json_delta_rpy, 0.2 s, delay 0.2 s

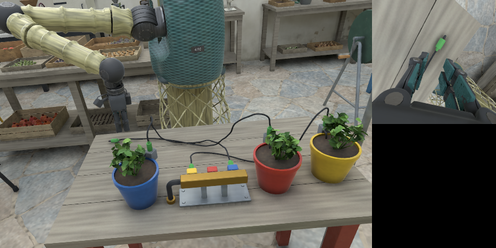R 434 -379 83, -9 -6 -99, -99 -11 10, 34. Camera 1330 -246 588, -84 12 -52, 19 98 -8

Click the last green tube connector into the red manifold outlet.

{"arm": {"position": {"x": -4.8, "y": -8.0, "z": -5.8}, "rotation": {"roll": 1.5, "pitch": -2.1, "yaw": -5.7}}}
